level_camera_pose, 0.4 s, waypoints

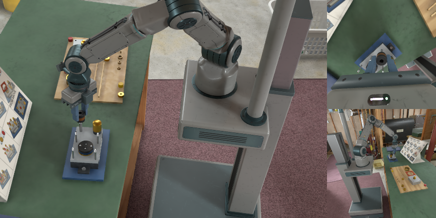R -181 1155 1192, -1 100 -1, 62 1 78, 29. Base. Camera 1286, 5 68 73, 100 -8 0
R455789548499600499562501578029 B500500500

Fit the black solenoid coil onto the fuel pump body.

R455791548500600500562500578027
